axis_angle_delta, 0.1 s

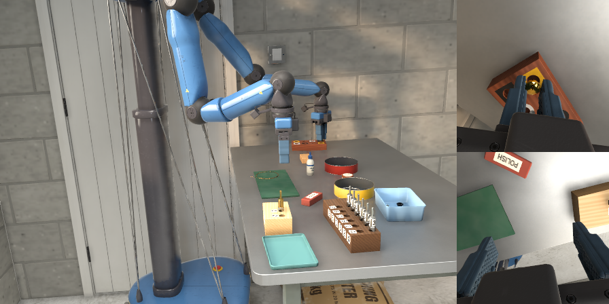R 397 -357 973, 0 0 -100, 0 -100 0, 94. L 591 329 858, 1 0 -100, -70 -72 0, 19. Base. Camera 366 -1647 1340, -11 96 -26, 99 10 -6

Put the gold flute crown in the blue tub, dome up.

right position: 0.0 0.0 0.0
left position: -0.8 1.2 3.2; rotation: -0.27 0.96 -0.03 0.1; gripper: 0.0
